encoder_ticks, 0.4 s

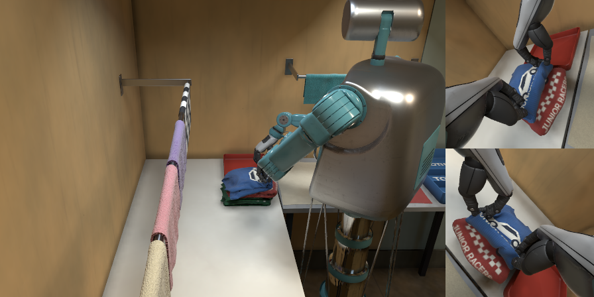R joints 29 20 -30 70 48 -61 -35, 492 -172 118, -8 -5 -100, 65 76 -9, 1, tips 16 42 122, 20 59 125, 4 58 125. L joints 40 -3 -81 71 4 -79 89, 408 -69 118, -6 -4 -100, -98 -17 7, 0, tips 16 -44 123, 22 -58 126, 4 -54 123. Torso joints 484. Base. Camera -351 1177 986, 56 -70 -45, -78 -63 0
2377,2271,1708,2849,2595,1354,1648,1,16,42,122,20,59,125,4,58,125,2507,2009,1122,2860,2099,1145,3066,0,16,-44,123,22,-58,126,4,-54,123,484,0,0,2048

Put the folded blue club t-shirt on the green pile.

2375,2270,1706,2839,2594,1358,1644,0,18,58,115,20,44,119,5,53,122,2520,2010,1097,2849,2124,1161,3088,0,18,-61,115,20,-42,119,5,-50,122,484,0,0,2048
